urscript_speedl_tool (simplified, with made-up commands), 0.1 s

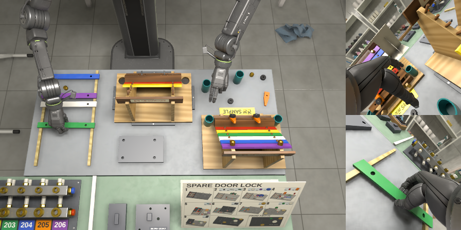R -459 1222 386, 0 100 0, 1 0 -100, 21, tips 13 19 106, 18 53 105, 3 53 105, -8 34 55, -18 33 50. L 171 1095 499, 0 100 -10, 19 10 98, 81, tips 13 11 103, 20 -89 104, 6 -90 105, -8 -33 56, -18 -33 50. Base. Camera 1246, 0 94 34, 100 0 0

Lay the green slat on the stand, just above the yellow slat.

right: speedl(in_tool([0.000, -0.004, -0.014, 0.00, 0.00, 0.00]), a=5)
right: rq_move(235)
right: set_thumb([0.000, 0.000, 0.000])
right: set_index([0.000, 0.000, 0.000])
right: set_middle([0.000, 0.000, 0.000])
right: set_ring([0.000, 0.000, 0.000])
right: set_little([0.000, 0.000, 0.000])
left: speedl(in_tool([0.000, 0.000, 0.000, 0.00, 0.00, 0.00]), a=5)
left: rq_move(0)
left: set_thumb([0.000, 0.000, 0.000])
left: set_index([0.000, 0.000, 0.000])
left: set_middle([0.000, 0.000, 0.000])
left: set_ring([0.000, 0.000, 0.000])
left: set_little([0.000, 0.000, 0.000])
set_base([0.000, 0.000, 0.00])
